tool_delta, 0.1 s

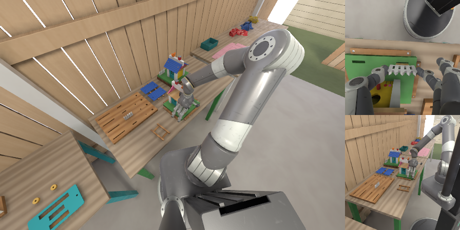R 94 738 512, -2 100 -2, -70 -3 -71, 68, tips 0 -47 175, 30 95 176, 0 44 178, -30 98 175. Base. Camera 813, 0 84 54, 100 0 0

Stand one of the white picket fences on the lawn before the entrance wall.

R500500501500500500485t500516498i500500500m500477496r500500500 B500500500
